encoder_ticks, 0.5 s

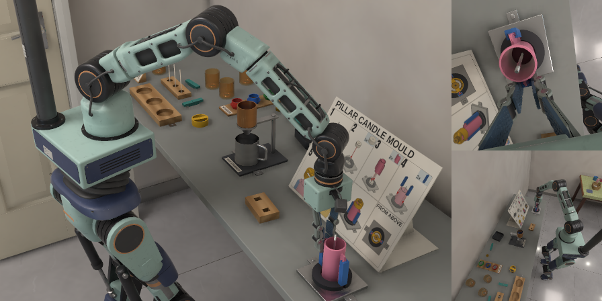R joints 68 57 2 76 -1 47 37, 268 -551 93, 1 -1 -100, -98 22 -1, 16. Torso joints 420. Base. Camera -647 -1303 1078, 54 66 -53, 77 -64 -2
2822,2691,2069,2916,2032,2579,2465,16,420,0,0,2048

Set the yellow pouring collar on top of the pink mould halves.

2821,2691,2067,2924,2034,2571,2469,33,419,0,0,2048
